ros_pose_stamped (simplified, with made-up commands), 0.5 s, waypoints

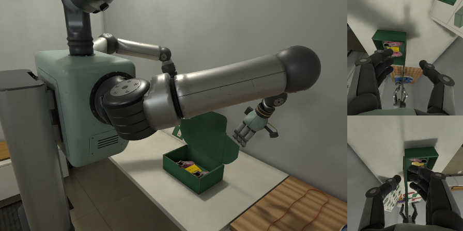R 610 -178 255, -1 42 -91, -100 -3 -1, 17, tips 0 -18 144, 23 17 146, 0 17 146, -23 17 146. L 602 219 256, -1 -43 -90, 100 3 -2, 57, tips 0 42 145, 23 -34 147, 0 -33 146, -23 -35 147. Base. Camera -161 -653 702, 59 71 -38, 78 -63 2
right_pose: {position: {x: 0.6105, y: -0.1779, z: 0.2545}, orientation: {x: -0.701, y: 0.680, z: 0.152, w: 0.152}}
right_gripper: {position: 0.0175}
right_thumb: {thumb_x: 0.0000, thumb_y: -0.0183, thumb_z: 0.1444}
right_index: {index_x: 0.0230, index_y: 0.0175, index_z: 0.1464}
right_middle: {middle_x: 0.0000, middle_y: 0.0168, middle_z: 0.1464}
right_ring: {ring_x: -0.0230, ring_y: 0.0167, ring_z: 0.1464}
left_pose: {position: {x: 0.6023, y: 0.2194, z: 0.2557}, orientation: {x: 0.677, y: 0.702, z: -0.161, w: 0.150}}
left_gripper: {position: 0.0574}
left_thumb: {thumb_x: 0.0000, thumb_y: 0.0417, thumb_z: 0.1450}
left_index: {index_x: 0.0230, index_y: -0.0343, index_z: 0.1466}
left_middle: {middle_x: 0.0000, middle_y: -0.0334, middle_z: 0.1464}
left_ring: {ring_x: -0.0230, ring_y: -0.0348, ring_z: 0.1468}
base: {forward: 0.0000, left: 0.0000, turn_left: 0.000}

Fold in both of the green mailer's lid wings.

right_pose: {position: {x: 0.6133, y: -0.1738, z: 0.2476}, orientation: {x: -0.700, y: 0.682, z: 0.157, w: 0.146}}
right_gripper: {position: 0.0137}
right_thumb: {thumb_x: 0.0000, thumb_y: -0.0181, thumb_z: 0.1449}
right_index: {index_x: 0.0230, index_y: 0.0163, index_z: 0.1470}
right_middle: {middle_x: 0.0000, middle_y: 0.0158, middle_z: 0.1470}
right_ring: {ring_x: -0.0230, ring_y: 0.0157, ring_z: 0.1470}
left_pose: {position: {x: 0.6018, y: 0.2154, z: 0.2492}, orientation: {x: 0.677, y: 0.702, z: -0.161, w: 0.150}}
left_gripper: {position: 0.0242}
left_thumb: {thumb_x: 0.0000, thumb_y: 0.0231, thumb_z: 0.1451}
left_index: {index_x: 0.0230, index_y: -0.0189, index_z: 0.1467}
left_middle: {middle_x: 0.0000, middle_y: -0.0181, middle_z: 0.1465}
left_ring: {ring_x: -0.0230, ring_y: -0.0185, ring_z: 0.1469}
